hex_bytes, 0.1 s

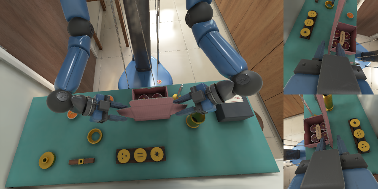R -116 512 160, 77 64 0, 0 0 -100, 39. L 102 505 174, -76 64 -8, -11 0 99, 39. Base. Camera 658, -8 90 42, 100 8 0

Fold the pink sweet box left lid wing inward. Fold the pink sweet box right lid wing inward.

800800800800800800FF3800800800800800800FFF800800800
